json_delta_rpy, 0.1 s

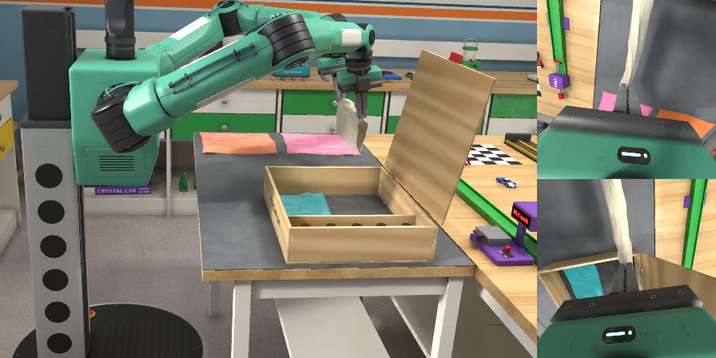R 690 -9 233, 18 10 -98, 98 2 18, 2. L 688 212 232, 18 -8 -98, -98 -2 -18, 2. Base. Camera 175 -1674 628, 15 93 -33, 99 -14 5

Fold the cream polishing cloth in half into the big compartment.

{"right": {"position": {"x": -0.7, "y": -16.5, "z": 0.2}, "rotation": {"roll": -0.4, "pitch": -0.9, "yaw": -0.2}, "grip": 0.00}, "left": {"position": {"x": 0.2, "y": -17.2, "z": 0.3}, "rotation": {"roll": -0.4, "pitch": -0.9, "yaw": -0.3}, "grip": 0.00}}
